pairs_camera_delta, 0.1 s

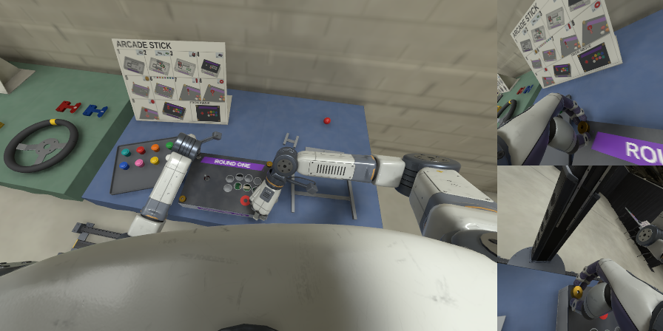R 58 161 651, -1 46 89, -58 72 -38, 21, tips 15 29 125, 24 65 126, 6 65 126, -9 40 65, -21 39 58. L -217 -52 764, 1 47 88, 45 79 -42, 20, tips 15 -29 125, 24 -64 126, 6 -65 126, -10 -40 65, -21 -39 59. Base. Head -3 62. Camera 728, 0 -47 -88

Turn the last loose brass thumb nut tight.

R: position x=-1 y=+1 z=-1 rotation rx=-0.5 ry=-2.1 rz=-5.1 grip=-4 thumb thumb_x=+0 thumb_y=+1 thumb_z=+0 index index_x=+0 index_y=-3 index_z=-1 middle middle_x=+0 middle_y=-3 middle_z=-1 ring ring_x=+0 ring_y=+0 ring_z=+1 little little_x=+0 little_y=+0 little_z=+1 | L: position x=+0 y=+0 z=+0 rotation rx=+0.0 ry=-3.0 rz=-4.6 grip=-16 thumb thumb_x=+0 thumb_y=-3 thumb_z=-1 index index_x=-1 index_y=+2 index_z=-1 middle middle_x=+0 middle_y=+2 middle_z=+0 ring ring_x=+0 ring_y=+0 ring_z=+0 little little_x=+0 little_y=+0 little_z=+0 | base forward=+0 left=+0 turn_left=+0.0
